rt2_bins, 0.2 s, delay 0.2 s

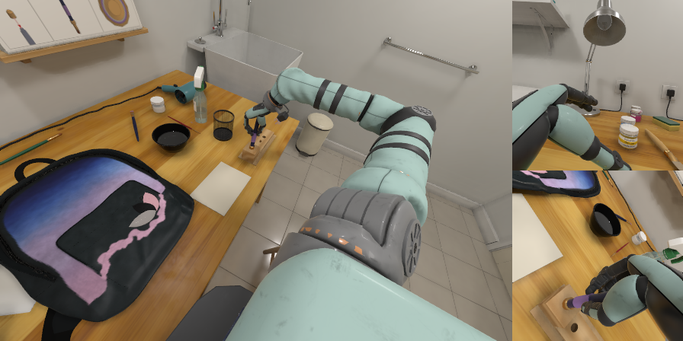R 391 -521 130, -13 -10 -99, 93 33 -16, 7, tips 13 27 103, 20 46 103, 4 46 103. L 339 451 119, 74 -52 -43, -67 -62 -41, 81, tips 13 10 103, 18 -89 104, 3 -89 105. Base. Head -55 43. Camera 146 -64 534, 26 -60 -75, -80 -57 18

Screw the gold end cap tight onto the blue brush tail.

0 128 128 128 129 128 43 255 128 128 128 128 128 128 128 128 128 128 128 128 128 128 128 0 128 128 128 128 128 128 128 128 128 128 128 128 128 128
